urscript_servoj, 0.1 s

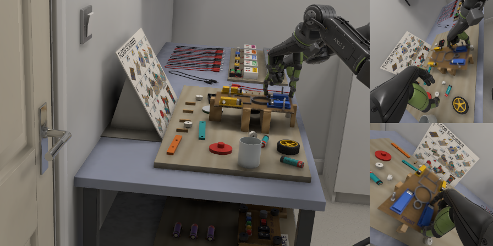R joints 60 25 -65 121 34 -103 75, 446 -42 938, 0 5 -100, 100 1 0, 45, tips 15 6 125, 15 87 125, 6 45 63, -10 43 56, -22 42 51. L joints 69 59 -49 114 86 -79 6, 453 205 1045, -1 0 -100, -70 71 1, 38, tips 15 -20 124, 24 -72 125, 6 -73 125, -10 -41 66, -21 -39 59. Torso joints 409. Base. Camera 598 1779 1453, 8 -94 -34, -99 -10 6
servoj([1.0537, 0.4444, -1.1354, 2.1082, 0.5878, -1.7927, 1.3026]) # right
rq_move(136) # right
set_thumb([0.015, 0.006, 0.125]) # right
set_index([0.015, 0.087, 0.125]) # right
set_middle([0.006, 0.045, 0.063]) # right
set_ring([-0.010, 0.043, 0.056]) # right
set_little([-0.022, 0.042, 0.051]) # right
servoj([1.2093, 1.0327, -0.8529, 1.9980, 1.5032, -1.3733, 0.1018]) # left
rq_move(155) # left
set_thumb([0.015, -0.020, 0.124]) # left
set_index([0.024, -0.072, 0.125]) # left
set_middle([0.006, -0.073, 0.125]) # left
set_ring([-0.010, -0.041, 0.066]) # left
set_little([-0.021, -0.039, 0.059]) # left
set_torso([0.409])
set_base([0.000, 0.000, 0.0000])

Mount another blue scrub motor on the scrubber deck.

servoj([1.0805, 0.4378, -1.1078, 2.1149, 0.6221, -1.8249, 1.2959]) # right
rq_move(120) # right
set_thumb([0.015, 0.002, 0.124]) # right
set_index([0.015, 0.092, 0.125]) # right
set_middle([0.006, 0.044, 0.070]) # right
set_ring([-0.010, 0.040, 0.059]) # right
set_little([-0.021, 0.040, 0.056]) # right
set_middle([0.006, -0.074, 0.125]) # left
set_ring([-0.010, -0.041, 0.065]) # left
